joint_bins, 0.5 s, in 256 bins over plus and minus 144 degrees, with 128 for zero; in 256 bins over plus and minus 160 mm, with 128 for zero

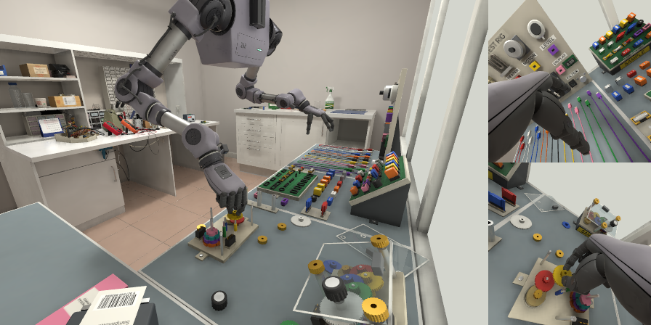R joints -42 28 112 2 -34 34, 261 -396 75, 1 3 -100, 99 -17 1, 1, tips 14 35 124, 21 57 125, 5 45 63, -12 43 56, -28 40 51. L joints -46 20 133 -4 -36 23, 290 320 189, 24 0 -97, -97 0 -24, 96, tips 15 12 123, 26 -105 124, 5 -106 125, -16 -106 122, -40 -102 103. Torso joints 575. Base. Camera 576 -824 391, -52 80 -31, 84 54 -1

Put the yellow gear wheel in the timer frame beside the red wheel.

128 128 128 128 128 128 0 129 128 128 128 128 128 128 128 128 128 128 128 128 128 128 128 128 128 128 128 128 255 128 128 128 128 128 128 128 128 128 128 128 128 128 128 128 128 128 128 128
